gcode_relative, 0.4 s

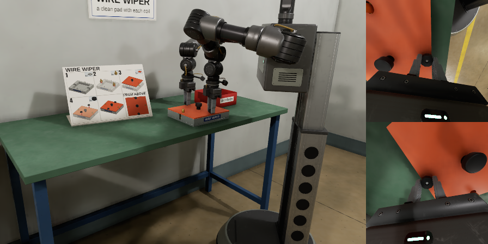R 498 -188 68, 0 0 -100, -51 86 0, 28. L 355 -55 68, 0 0 -100, -51 86 0, 27. Base. Camera 290 1439 481, 13 -94 -31, -99 -15 2

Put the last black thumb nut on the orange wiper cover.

T1 G91 G1 X-0.3 Y0.3 Z-0.1 A-0.2 B0.1 C-27.4 S0.0
T2 G91 G1 X0.0 Y0.0 Z0.0 A0.0 B-0.1 C-27.3 S0.2
